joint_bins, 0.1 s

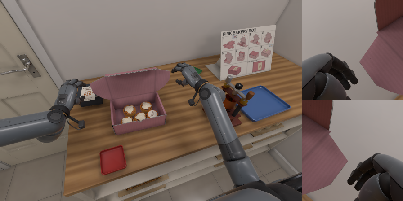R joints 1 19 9 111 59 -27 -36, 646 -314 1023, 78 21 -59, 57 17 81, 36, tips 17 20 123, 26 73 124, 6 73 124, -15 73 121. L joints 73 70 -96 115 144 50 -52, 657 144 1026, 76 -25 -60, -57 19 -80, 36, tips 16 -21 124, 26 -73 124, 6 -73 124, -15 -73 121. Torso joints 711. Base. Head -17 47. Camera 126 -23 1466, 65 -19 -73, -29 -96 0

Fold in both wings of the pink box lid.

127 123 126 131 120 128 131 96 128 128 128 128 128 128 128 128 128 128 128 128 128 124 129 128 131 131 124 97 128 128 128 128 128 128 128 128 128 128 128 128 128 128 128 128 128 128
